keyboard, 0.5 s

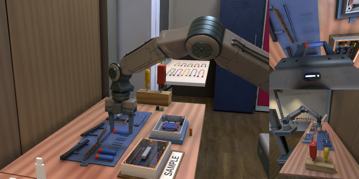R -51 407 1021, 0 100 0, 95 0 -31, 64. Base. Camera 470, 0 24 97, 100 0 0

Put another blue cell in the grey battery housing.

> d98 r13 w55 q1 x10
